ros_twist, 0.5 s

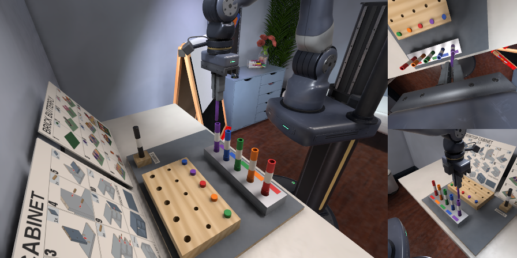R 453 117 255, 0 0 -100, 34 -94 0, 9. Base. Camera 613 640 471, -14 -84 -52, -98 18 -3

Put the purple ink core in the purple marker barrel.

twist: {linear: {x: -0.006, y: -0.006, z: -0.011}, angular: {x: 0.00, y: 0.00, z: 0.00}}
gripper: {position: 0.000}
cmd_vel: {linear: {x: 0.000, y: 0.000}, angular: {z: 0.000}}
